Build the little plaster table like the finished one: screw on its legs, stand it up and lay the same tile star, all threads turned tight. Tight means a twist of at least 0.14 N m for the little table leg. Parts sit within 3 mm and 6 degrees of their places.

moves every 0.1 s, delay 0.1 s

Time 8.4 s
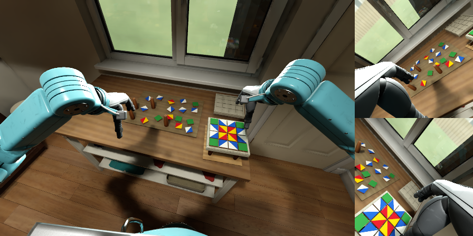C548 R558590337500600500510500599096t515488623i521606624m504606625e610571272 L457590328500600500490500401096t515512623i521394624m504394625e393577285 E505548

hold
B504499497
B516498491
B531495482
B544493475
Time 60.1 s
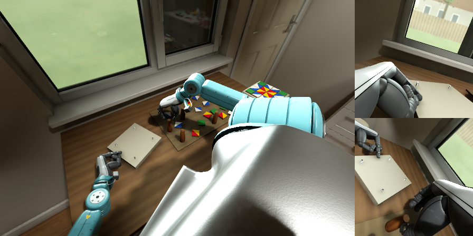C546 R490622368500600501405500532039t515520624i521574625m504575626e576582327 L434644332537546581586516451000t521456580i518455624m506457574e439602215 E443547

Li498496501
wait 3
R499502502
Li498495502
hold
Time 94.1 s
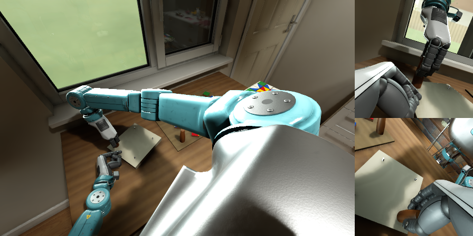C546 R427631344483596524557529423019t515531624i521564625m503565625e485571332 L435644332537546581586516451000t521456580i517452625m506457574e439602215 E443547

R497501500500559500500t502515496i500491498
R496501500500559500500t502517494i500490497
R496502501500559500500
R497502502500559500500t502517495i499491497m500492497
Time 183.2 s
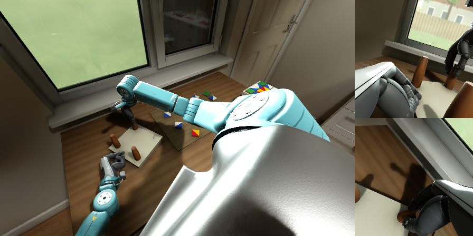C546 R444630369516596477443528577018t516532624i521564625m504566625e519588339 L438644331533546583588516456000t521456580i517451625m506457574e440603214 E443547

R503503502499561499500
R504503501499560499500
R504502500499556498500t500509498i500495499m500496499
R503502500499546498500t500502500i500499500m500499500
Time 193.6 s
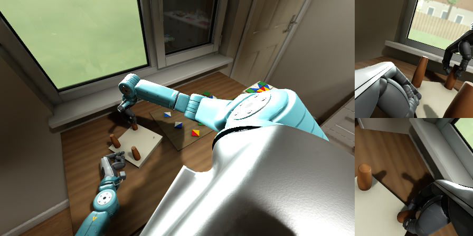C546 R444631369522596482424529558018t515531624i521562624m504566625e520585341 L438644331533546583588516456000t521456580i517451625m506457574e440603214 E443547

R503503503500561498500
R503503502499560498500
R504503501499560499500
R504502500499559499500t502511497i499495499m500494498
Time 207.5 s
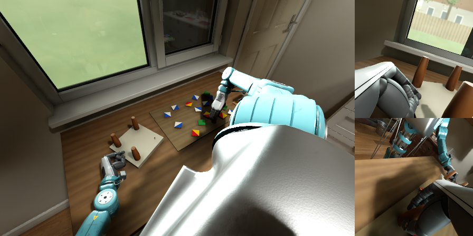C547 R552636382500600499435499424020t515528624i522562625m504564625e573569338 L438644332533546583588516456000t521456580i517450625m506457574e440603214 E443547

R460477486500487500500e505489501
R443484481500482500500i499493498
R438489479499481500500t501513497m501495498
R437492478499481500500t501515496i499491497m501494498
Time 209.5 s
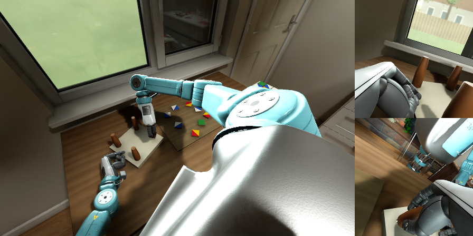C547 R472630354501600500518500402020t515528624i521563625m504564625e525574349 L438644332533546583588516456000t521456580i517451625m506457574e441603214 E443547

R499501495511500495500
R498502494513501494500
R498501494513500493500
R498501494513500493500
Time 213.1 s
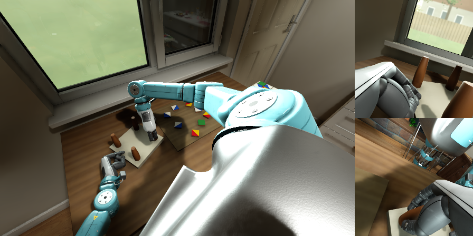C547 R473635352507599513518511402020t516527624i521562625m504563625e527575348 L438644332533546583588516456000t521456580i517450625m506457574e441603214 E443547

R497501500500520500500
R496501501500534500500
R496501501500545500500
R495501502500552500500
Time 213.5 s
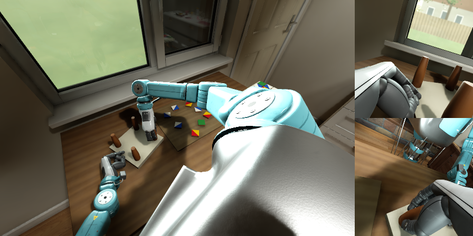C546 R473635352510599510492511401019t516528624i521561625m504563625e531576348 L438644332533546583588516456000t521456580i517450625m506457574e440603214 E443547

R495501503500553500500
R496501504501553500500
R497501505501553500500t499518495 Li497490501
R498501506501553501500e535481500
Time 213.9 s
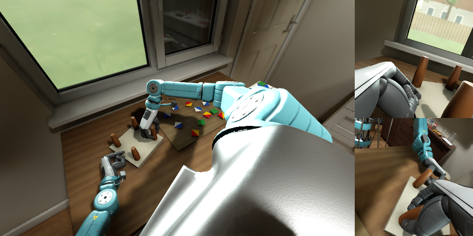C546 R472635352515599501427512433019t517528624i521562625m504563625e546574348 L438644332533546583588516456000t521456580i517450625m506457574e440603214 E443547

R498501507500552501500
R499501506500550500500
R500501506500548500500e517493496 Li497491501
R501501506501547500500 Li497491501
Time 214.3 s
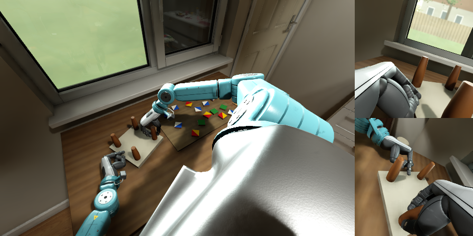C546 R471635353512599491401512500019t517528624i521562625m504563625e558567347 L438644332533545583588516456000t521456580i517450625m506457574e441603215 E443547

R502501506501549500500 Li497491501
R503502506501551499500 Li497491501
R504502506501552499500t498518494 Li497491501
R505501506501553499500 Li497491501
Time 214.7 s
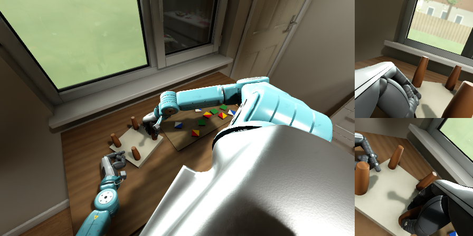C546 R471635353502599485423511563019t517528624i521562625m504563625e561571344 L438644332533545583588516456000t521456580i517450625m506457574e441603215 E443547

R505501505500554499500 Li497491501
R506502504500554499500 Li497491501
R506501503501554498500 Li497491501
R506501502500551498500t498512497i500494499m501497499
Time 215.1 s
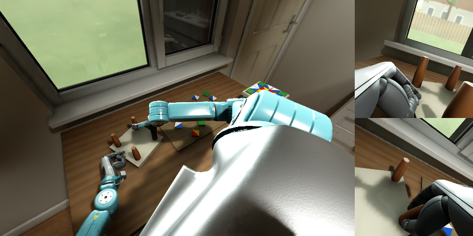C546 R472635354491599487488512599019t517528624i521562625m504563625e553587337 L439644332533545583588516456000t521456580i517450625m506457574e441603215 E443547

R506501501500543498500t499503499i500499500m500499500e467522486
R505501501500531498500t500500499i500501500m500501500e477507498
R504501501500516498500t500500499i500502500m500502500e489499504
R502501501t499500500i500502500m500503500e497497503
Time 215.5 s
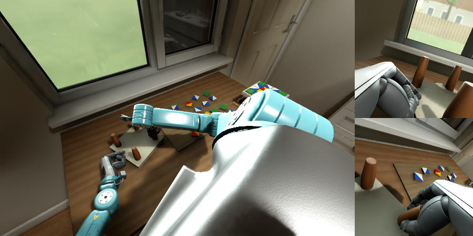C547 R473635354486599494546512588023t517525624i521563625m504563625e540596332 L439644332533545583588516456000t521456580i517451625m506457574e441603214 E443547

R501501501500501499500t499500500i500503500m500504500
Rt499497500i500506500m500507500
Rt498497500i500506500
Ri500505500
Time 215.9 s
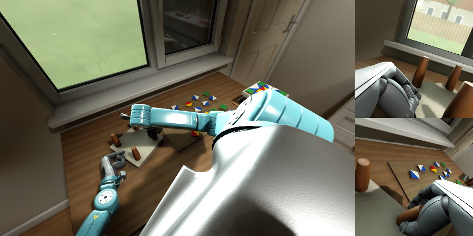C547 R473635354486599495551511586030t517522624i521566625m504568625e539595333 L438644332533545583588516456000t521456580i517451625m506457574e441603214 E443547

R497499499502491495500t498500500
R493497496504479489500t499501500 Li497490501
R492497496504464490500
R496498498500452495500t500501500e529473520
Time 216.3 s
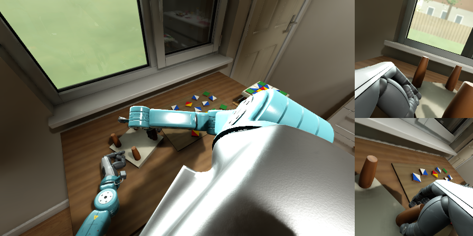C547 R472634354494600497539505592036t515521624i521571625m504571625e538594334 L438644332533545583588516456000t521456580i517451625m506457574e441603214 E443547

R500499500497446499500e543462523
R500499500496445500500
R499499500496445499500
R499499500496444498500
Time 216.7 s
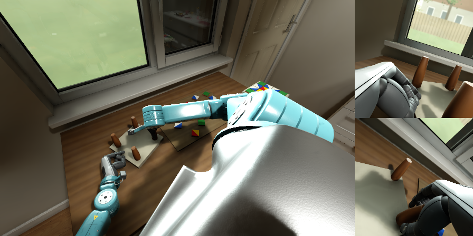C547 R472633353503600495468506594035t515521624i521571625m504571625e552581342 L438644332533545583588516456000t521456580i517450625m506457574e441603214 E443547

R499498500496445498500
R499498500497446498500
R498498501498449498500e501475509
R498499501498452498500
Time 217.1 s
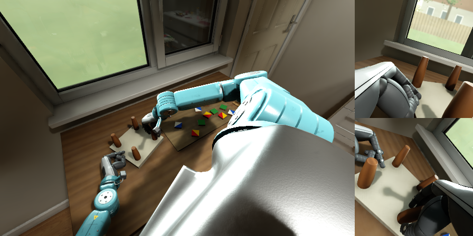C547 R472633352511599496410512543035t515521624i521571625m504571625e560565347 L438644332533545583588516456000t521456580i517450625m506457574e441603214 E443547

R499498501499453498500
R499499500500452498500
R499499500500450497500
R499499499501447497500
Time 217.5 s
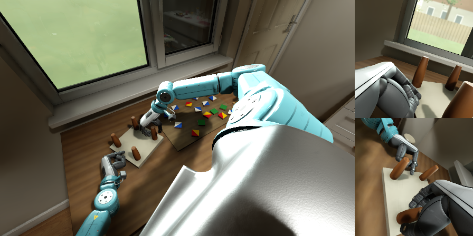C547 R473632353515599504404516476035t515521624i521571625m504571625e556563350 L438644332533545583588516456000t521456580i517450625m506457574e441603214 E443547

R500499499502445498500 Li497490502
R500499499502444498500
R500499500503444498500
R501499501504445499500
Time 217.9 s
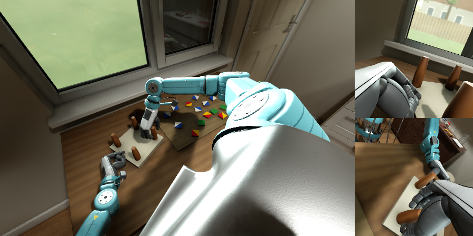C547 R473632353510598517449520416035t515521624i521571625m504571625e544568351 L438644332533546583588516456000t521456580i517450625m506457574e441603214 E443547

R501499501504445499500t500503500i500498500m500498500
R501500501504445500500t500509500i500493500m500492500
R501500502503446501500t500506500m500495500
R501499502503455501500t500505499i500497500m500499500 Li497490501
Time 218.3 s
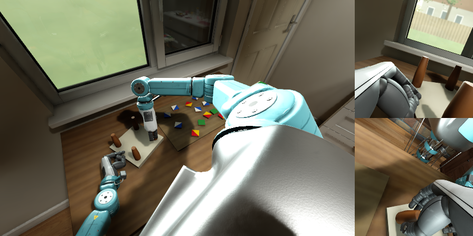C547 R473631353493597524525525406029t515525624i521569625m504569625e534570351 L438644332533545583588516456000t521456580i517450625m506457574e441603214 E443547

R500499501503466501500t501511497i500494498m500497499
R499500501502481501500t501516495i499492497m500495498
R499501500500495500500t501511497i499494498m500496499
R499501499500512500500t500512497i499494499
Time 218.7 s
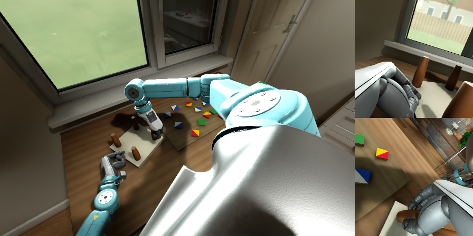C547 R473630353480596521567529431019t516530624i521564624m504565624e531570351 L438644332533545583588516456000t521456580i517450625m506457574e441603214 E443547

R498501499500526500500t500511497e505498501
R498501498500541500500t500513496i500493498
R497501498500552500500t500515496i500492498m500496499
R496501499500557500500t501515495
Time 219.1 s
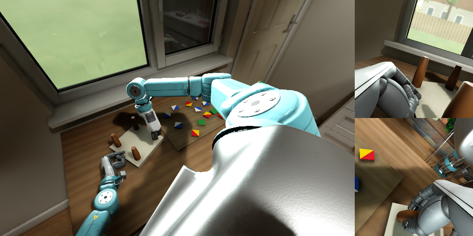C547 R473630353488596526540529413019t515530624i521563625m504565625e533569351 L438644332533545583588516456000t521456580i517450625m506457574e441603214 E443547

R496501499500558500500t501517495i499491498m500495499
R496501500500557500500
R496501501500557500500
R496501502501557500500
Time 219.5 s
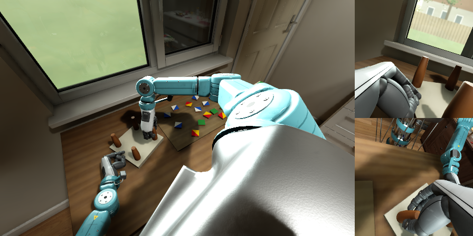C547 R473630353511596526464529411018t515530624i521562625m504564625e541569351 L438644332533545583588516456000t521456580i517450625m506457574e441603214 E443547

R497501502501558500500
R498501503500558500500
R498502503500557500500e514491500
R498502504500557499500m501494498
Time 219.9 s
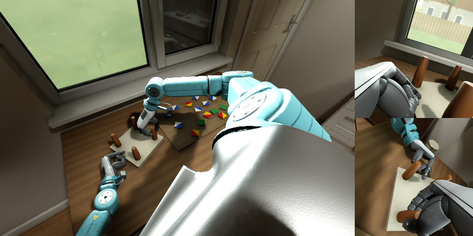C547 R472630352527596510410529467018t515530624i521563625m503565625e550567350 L438644332533545583588516455000t521456580i517450625m506457574e441603214 E443547

R499502504500558499500
R500502504500558499500
R501502503500558500500
R501502503499558500500
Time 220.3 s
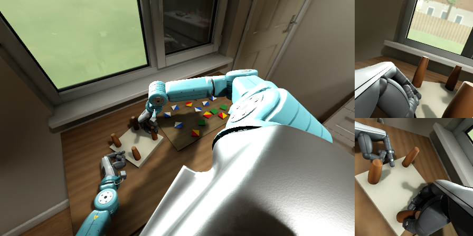C547 R472630353526596487415529544018t515530624i521563625m504565625e552566350 L439644332533545583588516455000t521456580i517450625m506457574e441603214 E443547

R502502503499558499500
R502502502499558499500
R502502501500556499500t501513496i500493498m500495498
R502502500499547499500t500504499i500498499m500498499
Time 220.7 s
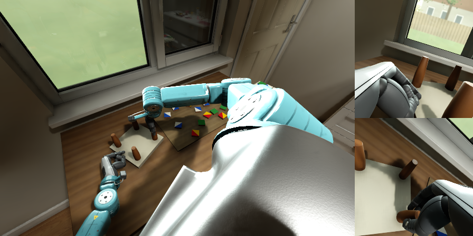C547 R472630353507596472475528593018t515530624i521563625m504565625e548573348 L439644332533545583588516456000t521456580i517450625m506457574e441603214 E443547

R502502500499535499500t500499500i500501500m500501500
R501502500499520499500t500499500m500501500
Rt500498500i499502500m500502500
Rt500498500i499502500m500503500
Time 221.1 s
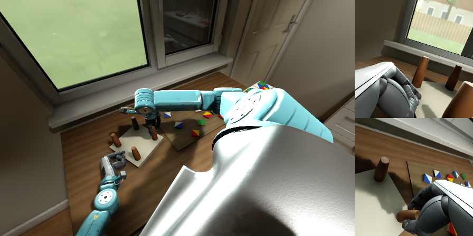C547 R472630354492596473525528593022t515529624i522565625m504566625e543579345 L439644332533545583588516456000t521456580i517450625m506457574e441603214 E443547

Rt500494500i500505500m500506500
Ri500506500
Ri500505500
Ri500502500
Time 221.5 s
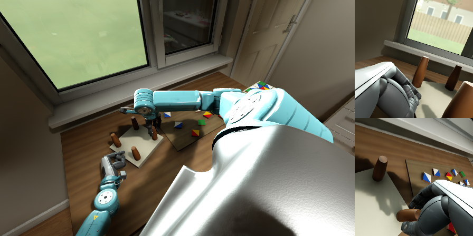C547 R472631353492596472526529592032t515524624i521570625m504571625e542580345 L438644332533545583588516456000t521456580i517450625m506457574e441603214 E443547

R498500500
hold
hold
hold
R498500501500488500500
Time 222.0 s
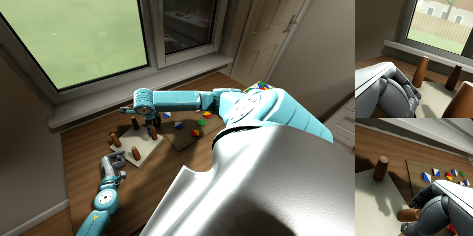C547 R472630353492596472526529592035t515522624i521572625m504572625e542580345 L438644332533545583588516456000t521456580i517450625m506457574e441603214 E443547

R497500501500473500500
R497501500500459500500
R497501499500449500500
R498501499499444500500e518476508
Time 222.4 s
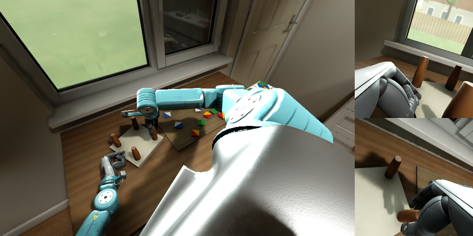C547 R471630353502596471493529596035t515522624i521572625m504572625e545576347 L438644332533545583588516456000t521456580i517450625m506457574e441603214 E443547

R498501499499443500500
R498500499500443500500
R499500498500443500500
R499501498499443500500
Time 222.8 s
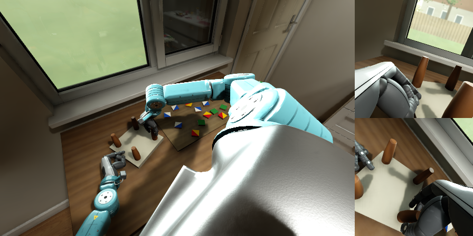C547 R472630353523596482426529560035t515522624i521572625m504572625e551568349 L438644332533545583588516456000t521456580i517450625m506457574e441603214 E443547

R499501499499443500500
R500501498500442500500
R501500498500442501500
R501500499500442500500
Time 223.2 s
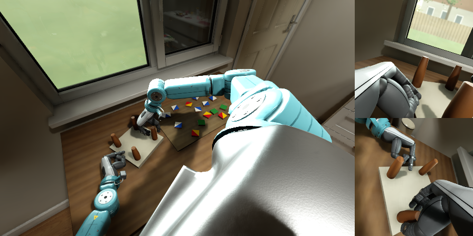C547 R472630352529596504405529486035t515522624i521572625m504572625e550566350 L438644332533545583588516456000t521456580i517450625m506457574e441603214 E443547

R501501499500442500500
R501501499500442500500
R502501500500443500500
R502501501500443499500
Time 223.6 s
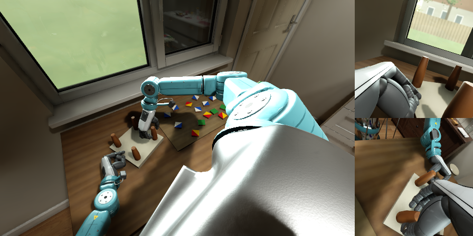C547 R472630352516596524447529421035t515522624i521572625m504572625e544568351 L438644332533545583588516456000t521456580i517450625m506457574e441603214 E443547

R502501502500442499500t501502500i500497500m500497500
R501500503500442500500t501508500i500492500m500492500
R501501503500445500500t500506500i500493500m500494500
R500501502500453500500t500505499i500497499m500499499
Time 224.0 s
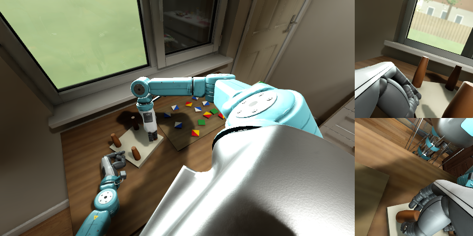C547 R473630353493596528523529407029t515525624i521569625m504569625e535570351 L438644332533545583588516456000t521456580i517450625m506457574e441603214 E443547

R500501502500465500500t501511497i500494498m500498499e492496502
R499500501500480500500t501515496i500491498m500496499
R499500501500495500500t500508499i500495499m500498500
R499501500500512500500
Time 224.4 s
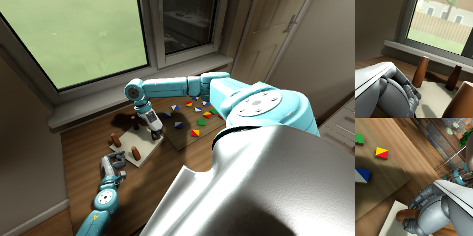C547 R473630353480596521566529431020t516530624i521565625m504565624e531569351 L438644332533545583588516456000t521456580i517450625m506457574e441603214 E443547

R499501499500526500500t500509497i499493498m501499499
R498501499500541500500t501510497
R497501498500552500500t502512497i499492498m500496499
R497501499500556500500t502513497i499491498
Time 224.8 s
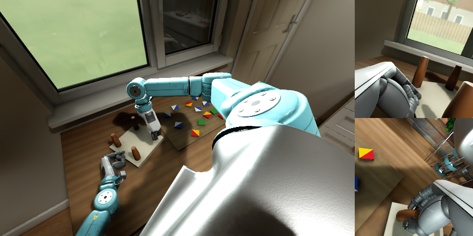C547 R473630353488596527540529413019t514530624i521564625m504565624e533569351 L438644332533545583588516456000t521456580i517450625m506457574e441603214 E443547

R496501499500557500500t502514496
R496501500500557500500t503516495
R496501501500557500500t503518495i500490497m501496499
R497501501500557500500e521491500
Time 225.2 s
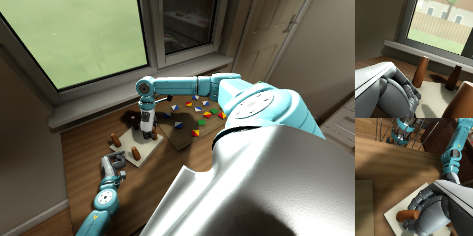C547 R472630353511596527463529412019t514530624i521563625m504564624e541569351 L438644332533546583588516456000t521456580i517450625m506457574e441603214 E443547

R497501502500558500500t503518494
R498502502499558500500t504518494i499491497m500495498
R498502502499557500500
R498502502500557499500
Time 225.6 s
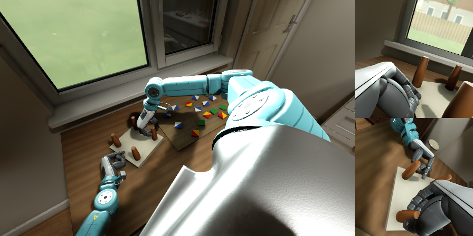C547 R472630353527596510410529468018t514530624i522563625m504564625e549566350 L438644332533546583588516456000t521456580i517450625m506457574e441603214 E443547

R499502502500557499500
R499502502500558500500
R500502502500558500500
R500502502500558499500
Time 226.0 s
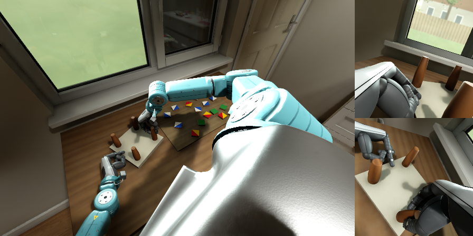C547 R472630353525596487415529544018t514530624i522563625m504564625e552566350 L438644332533546583588516456000t521456580i517450625m506457574e441603214 E443547

R500502501500558499500
R501502501500558499500t506517494
R501502501499556499500t505513496i499493498m500496499e480520494
R500502500499547499500t501504499i500497499m500498499
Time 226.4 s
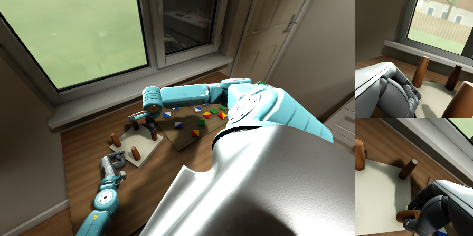C547 R472630353507596472475528593018t514531624i522563625m504565625e548573348 L438644332533546583588516456000t521456580i517450625m506457574e441603214 E443547

R500502500500535499500t499499500i501500500m500501500
R500502499500520499500t499499500i500501500m500501500
Rt500498500i500502500m500502500
Rt500497500i499502500m500502500
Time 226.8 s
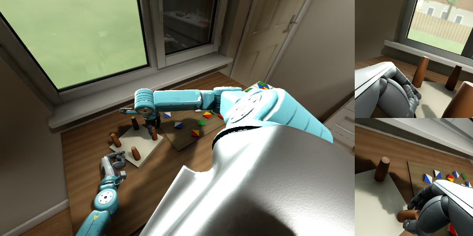C547 R471631353491596473525529593021t513529624i522565625m504566625e542579346 L438644332533545583588516456000t521456580i517450625m506457574e441603214 E443547

Rt500493500i500506500m500506500
R499501501t501494500i499506500
Ri499506500
R499500501500495500500t501498500i500502500m501500500
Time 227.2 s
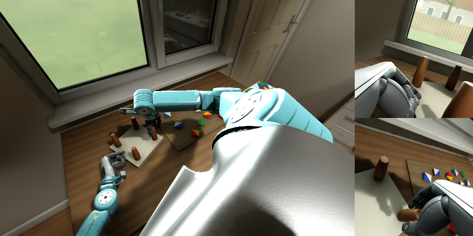C547 R472631353492596472526529592032t513524624i522571625m503572625e542579346 L438644332533545583588516456000t521456580i517450625m506457574e441603214 E443547

R498500500500483500500t501499500
R498501500500468500500i500499500
R497501500499454500500
R497501499499446500500
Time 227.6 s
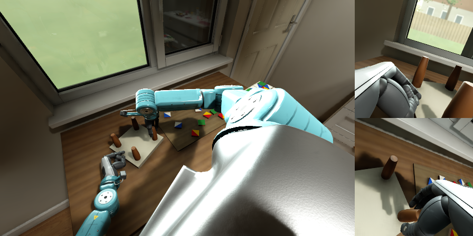C547 R471631353499596471503529596035t515522624i521573625m504572625e545577347 L438644332533545583588516456000t521456580i517450625m506457574e441603214 E443547

R497500499500443500500
R498500499500443500500
R498500499500443500500
R499501499500443500500
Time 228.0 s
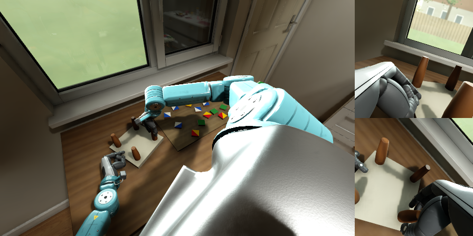C547 R471631352520596479433529569035t515522624i521572625m504572625e551569349 L438644332533545583588516456000t521456580i517450625m506457574e441603214 E443547

R499501498500443500500
R500501498500443500500
R500500498499442500500
R501501499499442500500
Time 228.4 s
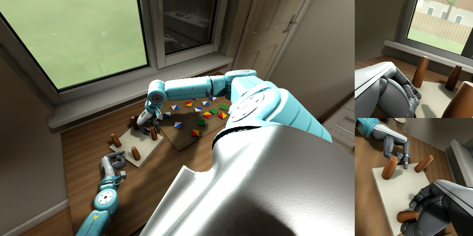C547 R472631352529596501404529498035t515522624i521572625m504572625e551566350 L438644332533545583588516456000t521456580i517450625m506457574e441603214 E443547

R501501499500442500500
R501501499500442500500
R501500500500442500500e478503502
R502501501500443500500 Li497491501
